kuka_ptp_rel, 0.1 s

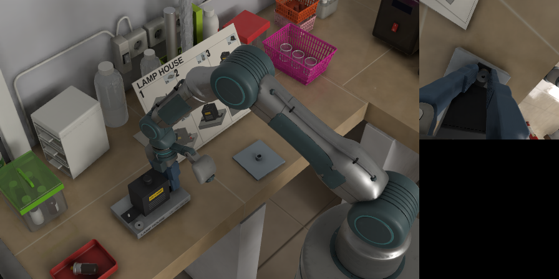R joints -20 56 88 0 44 -91, 573 192 46, -14 -5 -99, -92 -35 15, 23. Torso joints 261. Camera -258 677 1328, 53 -39 -75, -60 -80 0

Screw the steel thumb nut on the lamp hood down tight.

PTP_REL {A1 0.18, A2 0.14, A3 -0.20, A4 0.85, A5 0.03, A6 3.32}
GRIP(11.0)
